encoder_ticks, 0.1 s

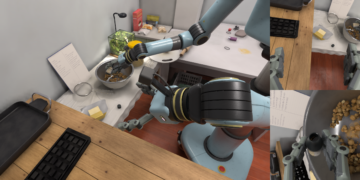R joints 14 19 73 -11 -35 -71, 613 -475 118, 76 -35 -55, -59 -3 -80, 28. L joints 30 -12 96 28 -84 150, 613 20 349, 53 -64 -56, -69 -71 16, 104. Torso joints 499. Camera 667 271 670, -18 -68 -71, -95 31 -5
2205,2266,2877,1928,1655,1244,28,2388,1906,3138,2367,1095,3756,104,499

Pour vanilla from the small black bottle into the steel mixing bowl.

2212,2264,2873,1921,1650,1364,0,2388,1907,3139,2367,1095,3756,104,499
